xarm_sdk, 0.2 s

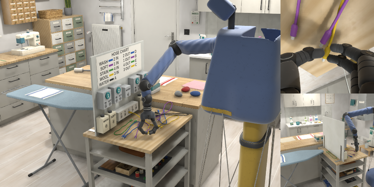R 630 -29 38, -10 11 -99, -71 -70 -1, 8, tips 0 -18 158, 15 15 159, -15 10 160. Base. Camera -516 1993 1134, 49 -81 -32, -86 -51 -2
arm.set_servo_cartesian([629.8, -29.4, 38.4, -179.6, 8.4, -45.4])
arm.set_gripper_position(43)
arm.move_thumb(0.0, -17.6, 158.0)
arm.move_index(15.2, 15.3, 159.5)
arm.move_middle(-15.2, 9.8, 160.5)
base.move(0.0, 0.0, 0.0)

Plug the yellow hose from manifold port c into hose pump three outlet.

arm.set_servo_cartesian([640.6, -32.5, 86.1, -179.9, 8.4, -48.4])
arm.set_gripper_position(0)
arm.move_thumb(0.0, -10.5, 154.7)
arm.move_index(15.2, 9.2, 156.7)
arm.move_middle(-15.2, 1.8, 156.8)
base.move(-0.1, 0.0, 0.0)
